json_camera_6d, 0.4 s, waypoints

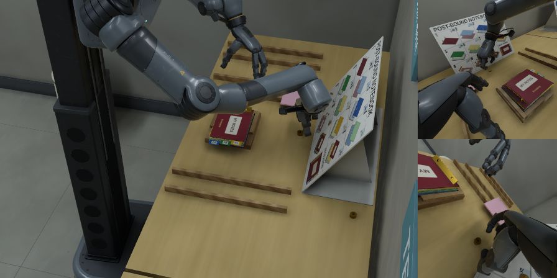R 286 -38 1898, 11 74 67, -3 -67 74, 22, tips 17 19 108, 26 73 109, 6 44 75, -13 40 66. L 100 -212 1971, -23 89 40, -89 -35 28, 96, tips 17 12 122, 29 -105 124, 6 -107 125, -18 -106 121. Base. Camera 1288, -2 -74 -67
{"right": {"position": [0.286, -0.038, 1.898], "rotation": [-0.993, 0.103, 0.057, -0.027, -0.669, 0.743], "gripper": 0.022, "thumb": [0.017, 0.019, 0.108], "index": [0.026, 0.073, 0.109], "middle": [0.006, 0.044, 0.075], "ring": [-0.013, 0.040, 0.066]}, "left": {"position": [0.100, -0.212, 1.971], "rotation": [-0.391, 0.288, -0.874, -0.891, -0.354, 0.282], "gripper": 0.096, "thumb": [0.017, 0.012, 0.122], "index": [0.029, -0.105, 0.124], "middle": [0.006, -0.107, 0.125], "ring": [-0.018, -0.106, 0.121]}, "base": [0.000, 0.000, 0.000]}

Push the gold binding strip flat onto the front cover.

{"right": {"position": [0.286, -0.037, 1.898], "rotation": [-0.993, 0.103, 0.057, -0.027, -0.669, 0.743], "gripper": 0.023, "thumb": [0.017, 0.019, 0.108], "index": [0.026, 0.073, 0.109], "middle": [0.006, 0.044, 0.075], "ring": [-0.013, 0.040, 0.066]}, "left": {"position": [0.045, -0.158, 1.927], "rotation": [-0.408, 0.337, -0.848, -0.887, -0.366, 0.281], "gripper": 0.096, "thumb": [0.017, 0.013, 0.122], "index": [0.029, -0.105, 0.124], "middle": [0.006, -0.107, 0.124], "ring": [-0.018, -0.107, 0.121]}, "base": [0.000, 0.000, 0.000]}
